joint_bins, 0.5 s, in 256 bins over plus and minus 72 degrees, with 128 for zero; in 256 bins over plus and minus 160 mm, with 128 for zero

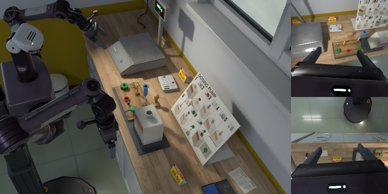R joints 31 143 -1 133 -80 58 122, 266 -357 1288, 0 0 -100, 0 100 0, 110. L joints 18 105 12 126 -64 14 -63, 482 305 1296, 64 -22 -73, -34 -94 -2, 110. Torso joints 830. Base. Camera 81 -1062 2248, 31 64 -70, 91 -41 3

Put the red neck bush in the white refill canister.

128 128 128 128 128 128 128 255 129 128 128 128 128 128 128 255 128 136 64 128
